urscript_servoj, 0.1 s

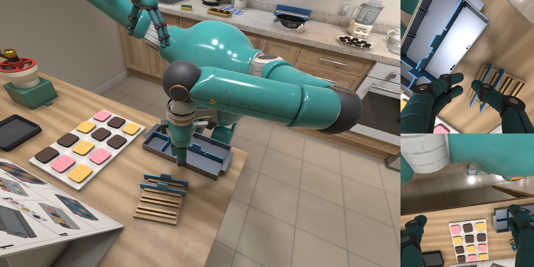R joints 155 78 -59 129 150 -104 9, 226 -157 264, 0 0 -100, 0 100 0, 126, tips 0 -75 146, 12 74 147, -12 74 147. L joints 123 68 -74 105 112 -94 -73, 473 145 96, -8 -7 -99, 75 65 -11, 12, tips 0 15 145, 12 -14 147, -12 -14 147. Torso joints 365. Base. Camera 758 337 510, -65 -31 -69, -50 86 8
servoj([2.7114, 1.3662, -1.0360, 2.2528, 2.6218, -1.8118, 0.1528]) # right
rq_move(0) # right
set_thumb([0.000, -0.075, 0.146]) # right
set_index([0.012, 0.074, 0.147]) # right
set_middle([-0.012, 0.074, 0.147]) # right
servoj([2.1479, 1.1954, -1.2832, 1.8343, 1.9587, -1.6353, -1.2798]) # left
rq_move(231) # left
set_thumb([0.000, 0.015, 0.145]) # left
set_index([0.012, -0.014, 0.147]) # left
set_middle([-0.012, -0.014, 0.147]) # left
set_torso([0.365])
set_base([0.000, 0.000, 0.0000])

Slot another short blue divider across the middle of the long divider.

servoj([2.1187, 1.1725, -1.2689, 1.7193, 1.9262, -1.7003, -1.5888]) # left
